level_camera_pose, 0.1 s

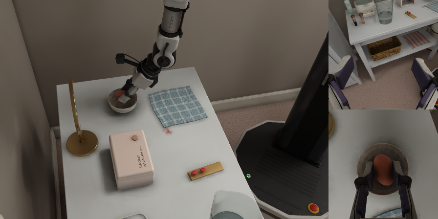R -88 852 820, -57 82 1, 2 0 100, 30. L 732 679 319, -93 35 5, 11 13 99, 96. Camera 912, 4 75 66, 100 -5 0
R478713455443582501502500600030 L683670330407535505511513599096

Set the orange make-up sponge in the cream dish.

R477718455443582501501500600029
